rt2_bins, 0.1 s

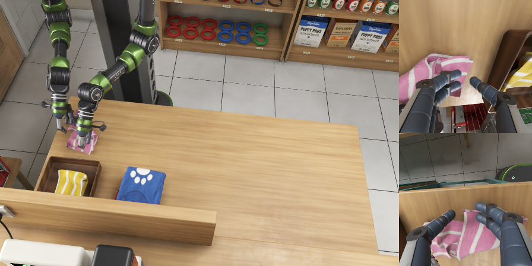R 488 -95 22, 13 2 -99, -99 -6 -13, 36, tips 0 -27 146, 12 26 147, -12 26 147. L 576 22 49, 19 -17 -97, 98 8 18, 15, tips 0 16 145, 12 -16 147, -12 -15 147. Base. Camera 1303 589 1356, -55 -6 -83, -17 99 4

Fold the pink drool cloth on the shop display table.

0 128 128 128 128 128 128 178 128 128 128 128 128 128 128 128 128 129 128 128 127 128 128 231 128 126 128 128 129 128 128 129 128 128 128 128
